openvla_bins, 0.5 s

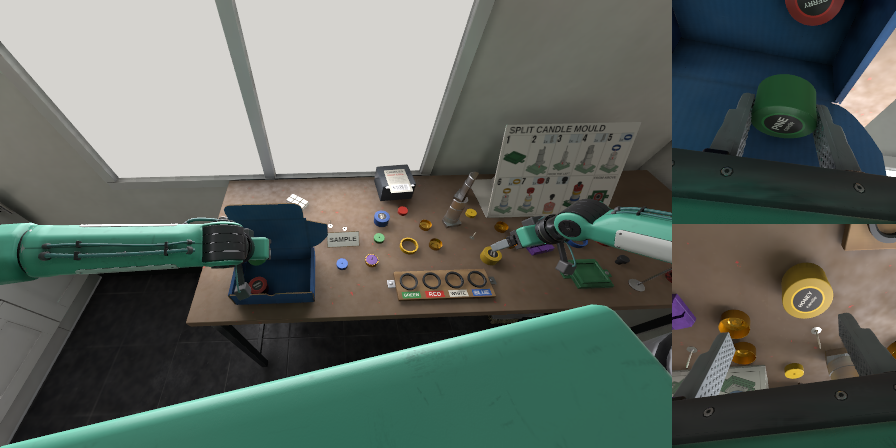R 501 59 745, -7 32 94, -98 15 -13, 91. L -207 74 679, -2 18 98, -100 3 -2, 50. Base. Head -12 52. Camera 708, 0 -61 -79

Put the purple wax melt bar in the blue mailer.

218 120 138 129 125 124 220 128 128 128 128 128 128 98 128 128 128 128 128
